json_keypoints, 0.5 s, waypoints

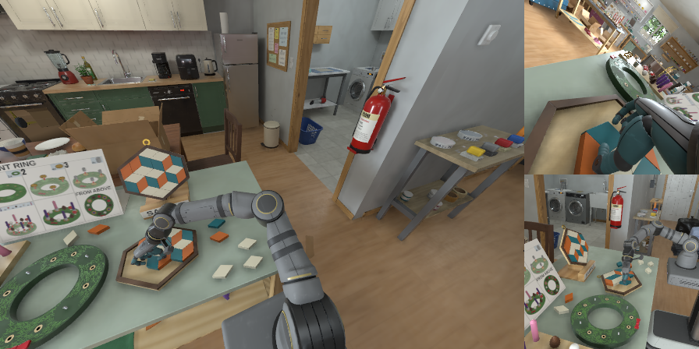R 426 374 827, -4 0 -100, 6 100 0, 23, tips 13 14 91, 14 63 92, 6 37 55. Base. Camera 19 127 1449, 72 -30 -63, -38 -93 0
{"arm": {"points": [431.3, 373.9, 946.7, 424.9, 353.0, 826.8, 427.5, 395.8, 826.8], "thumb": [13.4, 14.2, 90.9], "index": [13.9, 62.6, 91.9], "middle": [5.7, 36.7, 54.5]}, "base": [0.0, 0.0, 0.000]}

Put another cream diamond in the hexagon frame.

{"arm": {"points": [439.0, 348.9, 979.9, 430.8, 326.1, 860.1, 438.0, 372.8, 860.0], "thumb": [12.9, 12.8, 90.9], "index": [12.9, 66.6, 91.8], "middle": [5.7, 36.5, 61.2]}, "base": [0.1, 0.1, 0.000]}
